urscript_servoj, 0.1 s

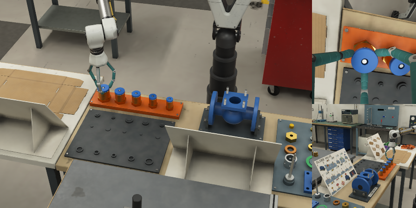R joints 75 90 -92 115 84 -73 -44, 408 -520 77, 0 4 -100, 35 94 4, 47, tips 0 -28 198, 26 16 199, -27 17 199. Torso joints 385. Base. Camera 2029 156 1445, -74 -19 -65, -24 97 -2
servoj([1.3132, 1.5643, -1.6021, 1.9988, 1.4708, -1.2774, -0.7737])
rq_move(186)
set_thumb([0.000, -0.028, 0.198])
set_index([0.026, 0.016, 0.199])
set_middle([-0.027, 0.017, 0.199])
set_torso([0.385])
set_base([0.000, 0.000, 0.0000])

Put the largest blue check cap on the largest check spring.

servoj([1.3101, 1.5618, -1.6035, 1.9934, 1.4703, -1.2732, -0.7761])
rq_move(208)
set_thumb([0.000, -0.003, 0.191])
set_index([-0.011, -0.004, 0.184])
set_middle([0.010, -0.004, 0.184])
set_base([0.000, 0.000, 0.0003])
